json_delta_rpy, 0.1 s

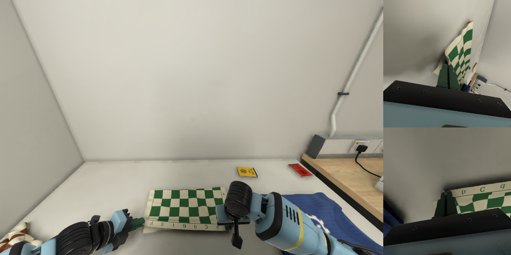R 437 -143 880, 14 0 -99, -4 100 -1, 3. L 445 202 888, 58 -53 -62, 44 -43 78, 2. Base. Head 0 25. Camera 148 0 1441, 91 0 -42, 0 -100 0

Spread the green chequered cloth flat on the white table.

{"right": {"position": {"x": 4.5, "y": 1.2, "z": 9.5}, "grip": 0.04}, "left": {"position": {"x": 2.3, "y": -0.6, "z": 6.4}, "grip": 0.05}}
